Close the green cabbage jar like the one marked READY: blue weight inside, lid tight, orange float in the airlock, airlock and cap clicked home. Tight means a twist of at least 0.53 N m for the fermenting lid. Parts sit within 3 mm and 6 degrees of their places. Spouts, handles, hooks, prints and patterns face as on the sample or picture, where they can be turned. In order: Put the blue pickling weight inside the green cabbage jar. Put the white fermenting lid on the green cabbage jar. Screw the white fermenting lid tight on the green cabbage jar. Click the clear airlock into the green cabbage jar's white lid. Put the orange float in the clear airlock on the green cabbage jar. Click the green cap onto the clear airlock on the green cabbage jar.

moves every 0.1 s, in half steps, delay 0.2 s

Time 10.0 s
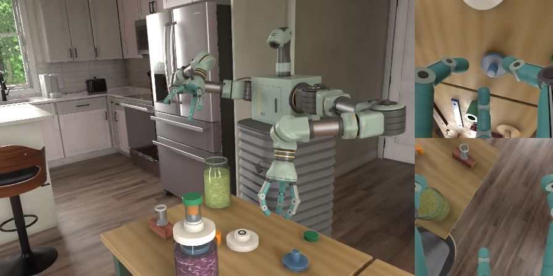C515 R475561579464578449433516572142t500418647i571541647m429541647e465541665 L548621462488597478527524593043t500534646i524486646m477487646e625556477

R494558511505526465500e496550496 L529552453512486492500t500501502i509495503m491495503
R494558514502524465500e497556506 L519536471m491495503
R494556517501524463500e498566510 L510518488501498499500
R493554515500522462500
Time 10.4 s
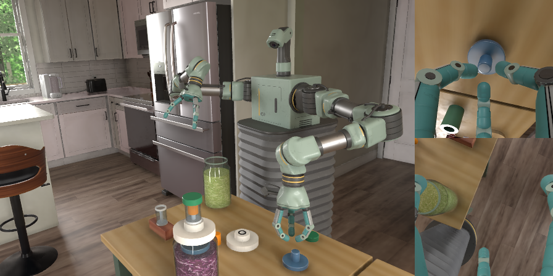C515 R474572580475587458450525583142t500418647i571541647m429541647e464550665 L554633452498599488517512598030t500526645i519490644m482489644e622558477

R491554514497522462500
R493554513495520463500
R494550514494520462500
R494548514494518462500
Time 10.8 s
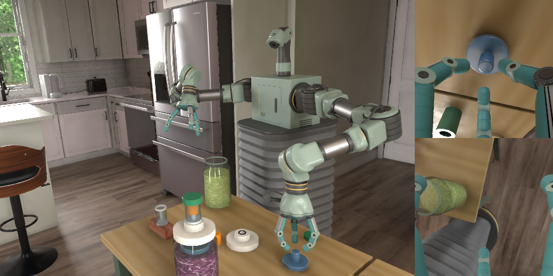C515 R473583583491591460470535589142t500418647i571541647m429541647e464562668 L555635451498599488517512598041t500529647i525486646m475486646e622558477

R494546514492516460500
R493546513492516460500
R493546513492516460500
R494546511492516460500
